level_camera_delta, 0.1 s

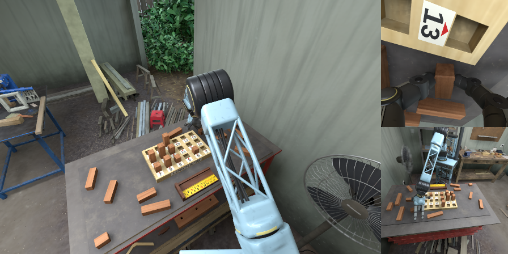R 70 774 872, 24 94 26, -73 0 68, 25, tips 0 -25 175, 30 119 162, 0 23 177, -30 117 164. Base. Camera 823, 0 65 76, 100 0 0

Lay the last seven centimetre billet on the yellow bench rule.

R500500500500500500485t500529487i500492506m500457477r500493505 B500500500
